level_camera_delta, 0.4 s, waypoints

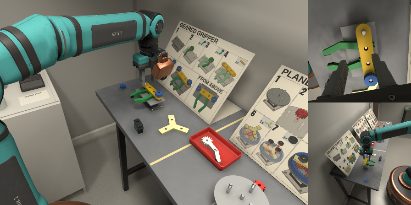R -10 454 737, 0 100 0, 81 0 58, 42. Camera 568, 2 61 79, 100 -3 0

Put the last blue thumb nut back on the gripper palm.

R457500541500429500500
